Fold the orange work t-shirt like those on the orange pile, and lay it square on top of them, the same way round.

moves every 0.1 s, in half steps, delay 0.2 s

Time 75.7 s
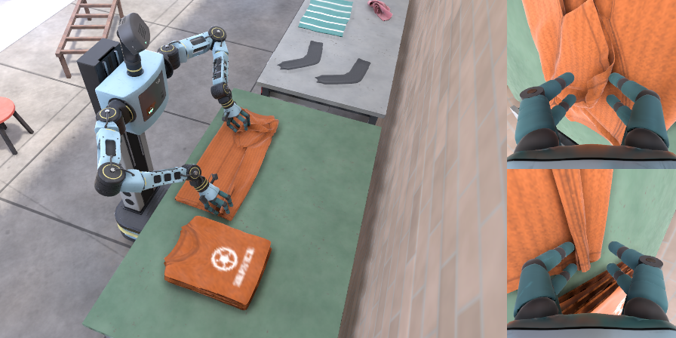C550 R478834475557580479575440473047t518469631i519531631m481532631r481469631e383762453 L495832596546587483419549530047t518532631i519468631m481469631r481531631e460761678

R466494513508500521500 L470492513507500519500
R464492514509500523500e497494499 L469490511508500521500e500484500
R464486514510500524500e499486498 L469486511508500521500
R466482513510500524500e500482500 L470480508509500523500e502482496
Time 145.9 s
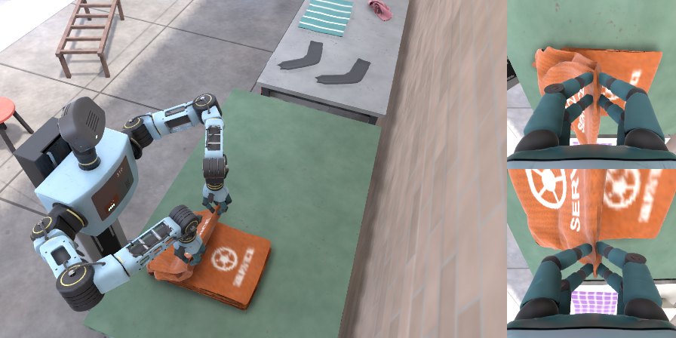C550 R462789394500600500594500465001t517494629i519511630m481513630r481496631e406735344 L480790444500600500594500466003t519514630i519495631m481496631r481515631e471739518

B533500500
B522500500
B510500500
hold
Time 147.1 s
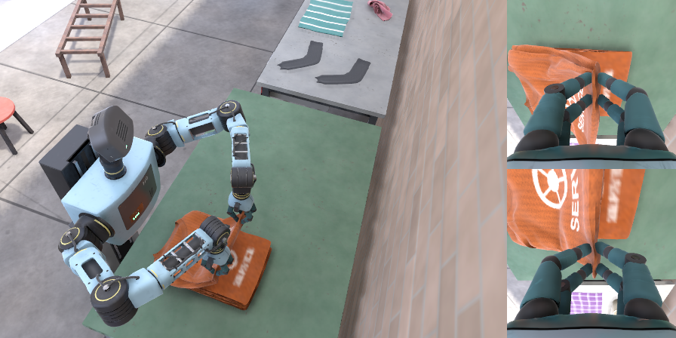C550 R479790388500600500594500465001t517494629i519511630m481513630r481496631e420735338 L497790438500600501594500466003t519514630i519495631m481496631r481515631e485739513

hold
hold
hold
R502504499 L502504499
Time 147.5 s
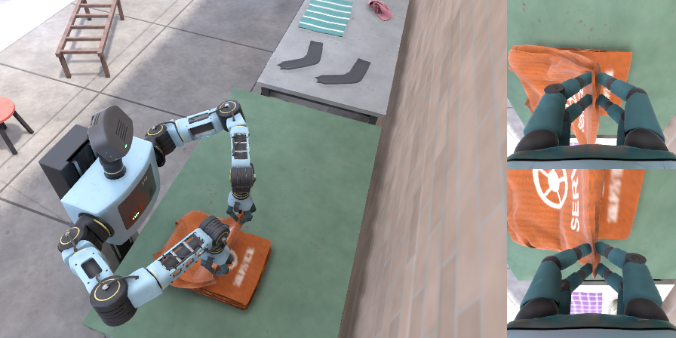C550 R479790388500600500594500465001t517494629i519511630m481513630r481496631e420735338 L497790438500600500594500466003t519514630i519495631m481496631r481515631e485739513

R507512496501500502500 L508510498499500503500
R517522493502500503500 L518520494501500506500
R524530490502500508500 L524528490502500508500
R532538488503500510500 L532538488503502510500
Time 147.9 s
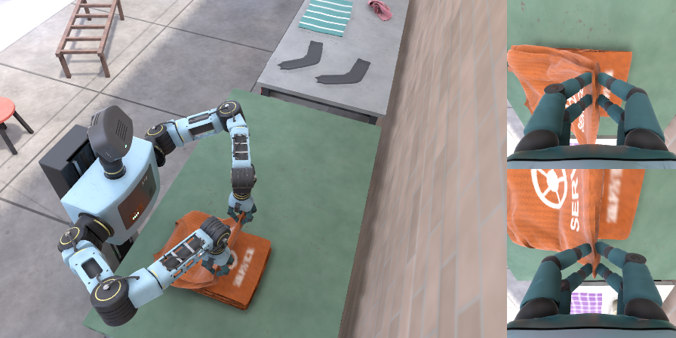C550 R480791388499600501594501465001t517494629i519511630m481513630r481496631e421736339 L498791437499600501594501466003t519514630i519495631m481496631r481514631e486740512

R538546485504500511500 L539546487503500510500
R546554483504500511500 L546554483504500511500
R549562481505500513500 L550562483505500513500t500471483
R552566479505500516500 L553566481506500515500
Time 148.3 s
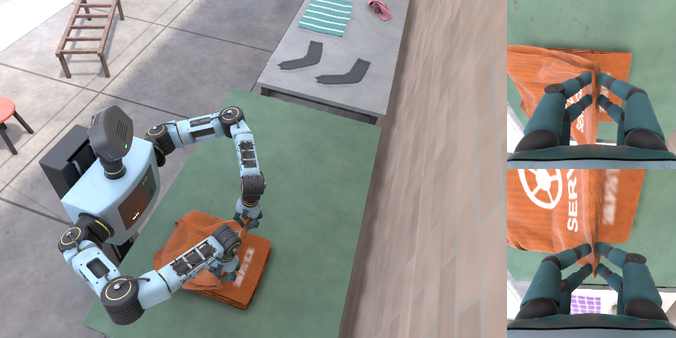C550 R486798385492600503593508465001t517493629i519511630m481513630r481496631e426740341 L504798435492600503594508466003t519514630i519495631m481496631r481514631e487744507

R552570479505500516500 L553568481505502516500
R551570480505500516500 L552570482505500516500t499471483i500541464e505536430
R550568483506500515500 L550570483506500515500e499538427
R546564483505500513500 L547564485505500513500
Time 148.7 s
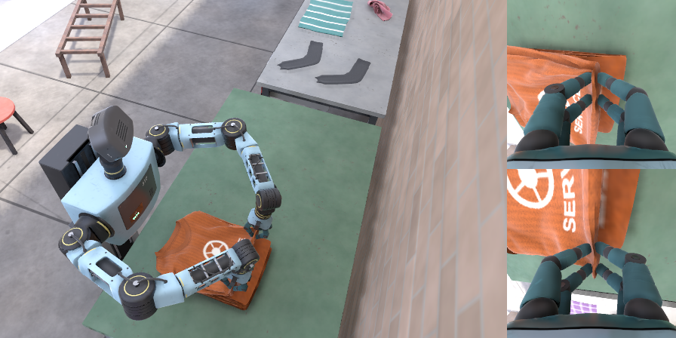C550 R495809382483598506592518466001t517493629i519511630m481513630r481496631e434748348 L513810431483598506592519466002t519513630i519495632m481496631r481514631e489751497

R539558484505500513500 L540556486504500511500r500458469
R532550488504500511500 L532548488503500510500
R524540490503500510500 L524540490503500510500
R519532493501500506500 L519530493
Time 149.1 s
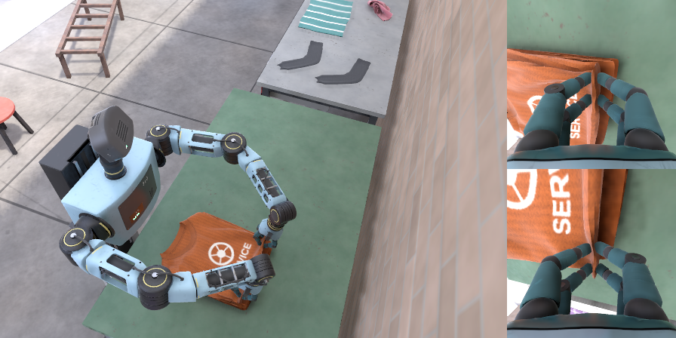C550 R502819379474596510590527467001t517493629i519511630m481513630r481496631e441757358 L520819429474596509590527467002t519513630i519495632m481496631r481514631e488757485

R513524495500500504500 L513524495502500503500
hold
L506516499
hold
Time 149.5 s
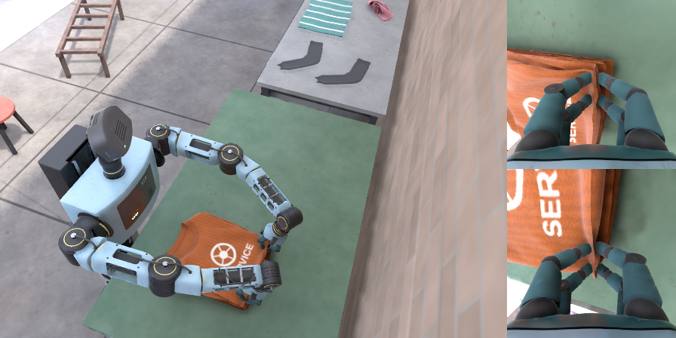C550 R504823378471595511589531467001t517494629i519511630m481513630r481496631e445761368 L522822428471595510589531467003t519514630i519495632m481496631r481514631e486761477

hold
hold
R504502500t502524484i500461470m500460471r500538466 L505506501i500540465m500539466r500458470
R504496500t501515491i500471481m500470481r500527479 L505500501t500479489i500529477m500528478r500468480
R504492500t501496499i500494495m500493495r500501495 L504496500t500497498i500503494m500502495r500491495
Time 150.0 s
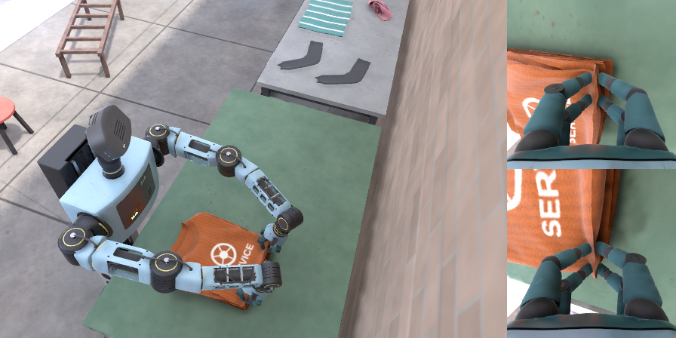C550 R504823378471595511589531467001t517494629i519511630m481513630r481496631e445762370 L522822428471595511589531467003t519514630i519495632m481496631r481514631e486761476

R502492499t501482502i500513500m500511500r500481500 L503494501t500511501i500482499m500482500r500510500
R500490500t501481503i500516501m500515501r500478501 L503492501t500514502i500480500m500479501r500514501
R497490499t501483502i500518502m500516502r500478501 Lt500513502i500479501m500480501r500515502
R497492499500498496500t500494500i500508501m500508501r500488500 L498492501499500498500t500505500i500490500r500508500
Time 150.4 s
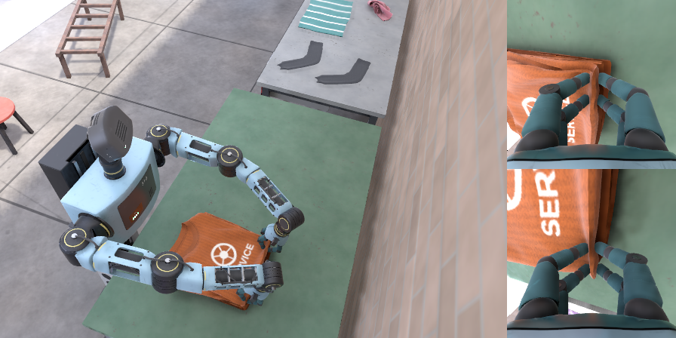C550 R505822378471595511589531467017t518483630i519515629m481517629r481487630e445761369 L524822428471595511589531467017t519519630i519486630m481486630r481517630e486760477

R500494500m500502500r500497500 L500494500498500497500i500498500m500497500r500502500
R503498498499500494500t500502500i500499500m500499500r500502500 L505496497t500499500m500502500r500499500
R508498498497500495500 L508498498499500494500t500499500
R509498495497500490500 L511500496497500490500
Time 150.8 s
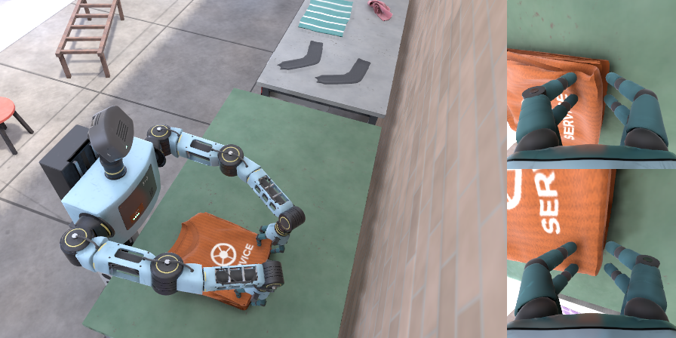C550 R506821378472596510590530467038t518473631i519527631m481527631r481472631e445760368 L524821427472595510590530467038t519527631i519473631m481471631r481527631e486760477

R513498495496500489500 L514498496496500489500
R515498494495500487500 L516498495495500487500
R517498493494500485500 L517498493494500485500
R518498492495500484500 L521498492494500482500
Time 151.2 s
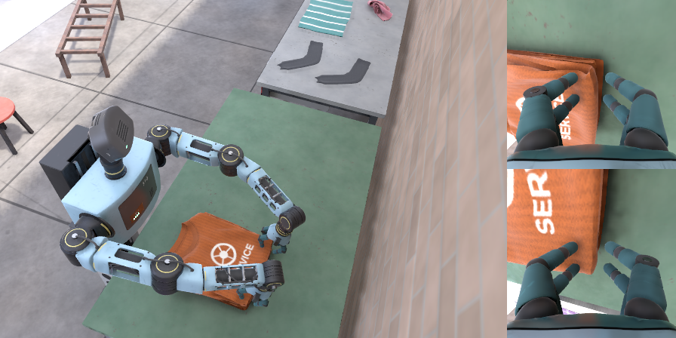C550 R509821377477597509591525467036t519474631i519526631m481526631r481474631e445760368 L527821427476597509591525467037t519526631i519473631m481474631r481526631e486759477

R521498492494500482500 L523498491494500482500
R522496490494500482500 L523496491494500482500
R523496491494500482500e499488498 L523496491494500482500e501500502
R518494492494500482500 L519494493494500482500
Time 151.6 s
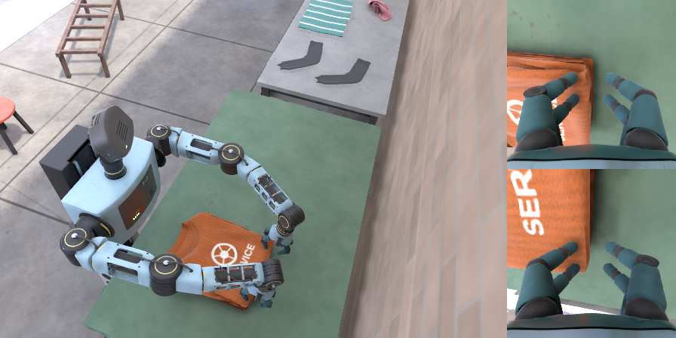C550 R513821376485599505593516466036t519474631i519526631m481526631r481474631e444759366 L531821425485599506593516466037t519526631i519473631m481474631r481526631e487759478

R511492496495500484500 L514494496494500485500
R505486497494500485500 L506486499494500485500
R499476498495500487500 L498476501495500487500e507474524
R492464502496500489500r500501500 L494462501495500487500
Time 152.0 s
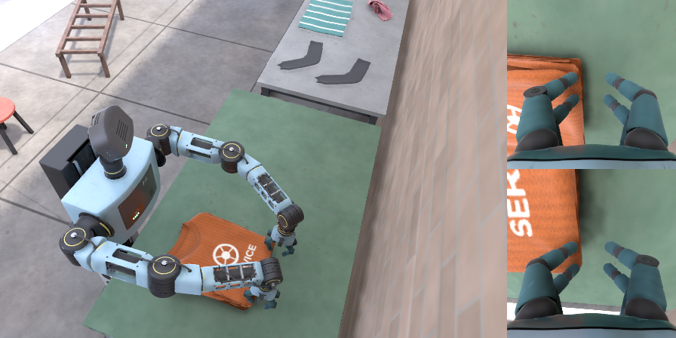C550 R516820374494600502594506466036t519474631i519526631m481526631r481474631e443755363 L534820424494600503594506466037t519526631i519473631m481474631r481526631e487758481

R489450504497500488500 L489450504496500489500
R486438504497500490500 L487438505497500490500
R481426504497500490500 L483428507497500490500
R478418506498500492500 L479418508496500493500
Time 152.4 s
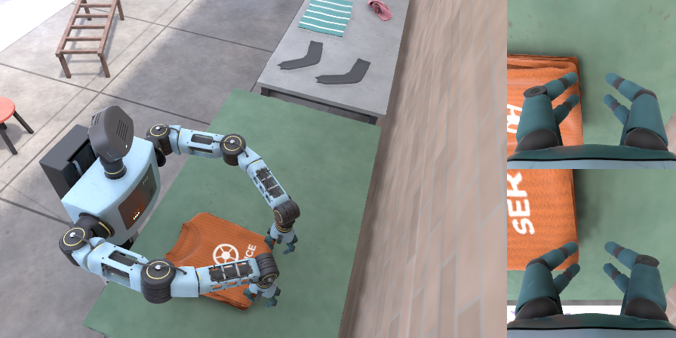C550 R516814374502600499594498466036t519474631i519526631m481526631r481474631e440750357 L534814424502600500594498466037t519526631i519473631m481474631r481526631e488752487

R475418508499500494500e477452481 L475418508497500495500e495458528
R479438508e485466490 L479438508498500497500
R487464505499500498500 L487464505
hold
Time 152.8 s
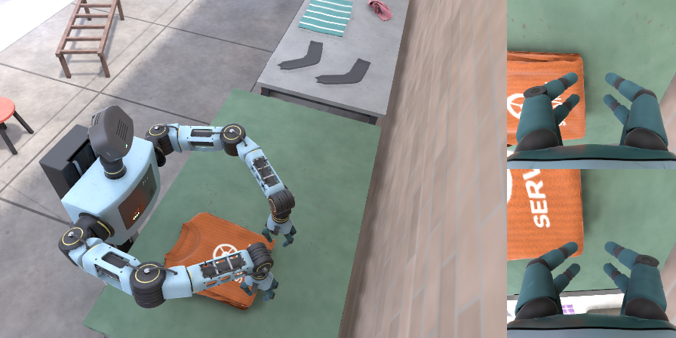C550 R513802375506600498594493466036t519474631i519526631m481526631r481474631e436742353 L531802425506600498594493466037t519526631i519473631m481474631r481526631e488745492

hold
R497500499
hold
hold
